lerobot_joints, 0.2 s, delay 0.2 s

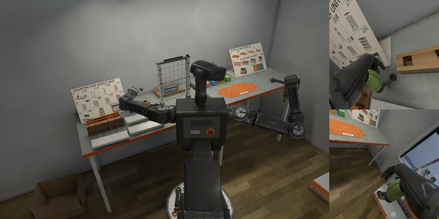R joints 143 113 -97 114 67 -99 21, 290 -580 1007, 7 -5 -100, 86 -50 8, 42, tips 15 18 124, 24 75 125, 6 75 125, -10 40 66, -21 39 59. L joints 86 61 -100 63 59 -59 70, 573 573 793, 1 0 -100, -59 -80 -1, 25, tips 15 -19 124, 16 -75 125, 6 -44 74, -10 -40 66, -21 -39 60. Torso joints 310. Base. Camera -1056 78 1798, 84 10 -53, 7 -99 -7
{"right_j1.pos": 142.6, "right_j2.pos": 113.4, "right_j3.pos": -96.8, "right_j4.pos": 114.5, "right_j5.pos": 67.5, "right_j6.pos": -98.9, "right_j7.pos": 21.3, "right_grip.pos": 44, "right_thumb_x.pos": 14.6, "right_thumb_y.pos": 18.1, "right_thumb_z.pos": 124.2, "right_index_x.pos": 23.8, "right_index_y.pos": 75.1, "right_index_z.pos": 125.3, "right_middle_x.pos": 5.9, "right_middle_y.pos": 75.2, "right_middle_z.pos": 125.1, "right_ring_x.pos": -9.8, "right_ring_y.pos": 40.1, "right_ring_z.pos": 65.7, "right_little_x.pos": -21.2, "right_little_y.pos": 39.5, "right_little_z.pos": 59.1, "left_j1.pos": 85.8, "left_j2.pos": 61.1, "left_j3.pos": -100.0, "left_j4.pos": 63.3, "left_j5.pos": 58.8, "left_j6.pos": -58.5, "left_j7.pos": 69.6, "left_grip.pos": 26, "left_thumb_x.pos": 15.4, "left_thumb_y.pos": -19.0, "left_thumb_z.pos": 124.1, "left_index_x.pos": 15.5, "left_index_y.pos": -74.6, "left_index_z.pos": 124.9, "left_middle_x.pos": 5.9, "left_middle_y.pos": -43.8, "left_middle_z.pos": 74.1, "left_ring_x.pos": -9.5, "left_ring_y.pos": -40.5, "left_ring_z.pos": 66.4, "left_little_x.pos": -21.0, "left_little_y.pos": -39.0, "left_little_z.pos": 59.5, "t1.pos": 310.4, "forward.pos": 0.0, "left.pos": 0.0, "turn_left.pos": 0.0}

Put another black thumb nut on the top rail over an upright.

{"right_j1.pos": 142.6, "right_j2.pos": 113.5, "right_j3.pos": -96.8, "right_j4.pos": 114.5, "right_j5.pos": 67.5, "right_j6.pos": -98.9, "right_j7.pos": 21.3, "right_grip.pos": 44, "right_thumb_x.pos": 14.7, "right_thumb_y.pos": 17.6, "right_thumb_z.pos": 124.2, "right_index_x.pos": 23.7, "right_index_y.pos": 75.2, "right_index_z.pos": 125.3, "right_middle_x.pos": 5.6, "right_middle_y.pos": 76.0, "right_middle_z.pos": 125.1, "right_ring_x.pos": -9.8, "right_ring_y.pos": 40.4, "right_ring_z.pos": 65.8, "right_little_x.pos": -20.9, "right_little_y.pos": 39.5, "right_little_z.pos": 59.2, "left_j1.pos": 82.8, "left_j2.pos": 59.5, "left_j3.pos": -99.9, "left_j4.pos": 61.2, "left_j5.pos": 58.7, "left_j6.pos": -56.1, "left_j7.pos": 70.3, "left_grip.pos": 27, "left_thumb_x.pos": 15.5, "left_thumb_y.pos": -18.8, "left_thumb_z.pos": 124.1, "left_index_x.pos": 15.4, "left_index_y.pos": -74.8, "left_index_z.pos": 124.9, "left_middle_x.pos": 5.9, "left_middle_y.pos": -43.9, "left_middle_z.pos": 74.1, "left_ring_x.pos": -9.6, "left_ring_y.pos": -40.5, "left_ring_z.pos": 66.6, "left_little_x.pos": -20.7, "left_little_y.pos": -39.0, "left_little_z.pos": 59.5, "t1.pos": 310.4, "forward.pos": 0.0, "left.pos": 0.0, "turn_left.pos": 0.0}
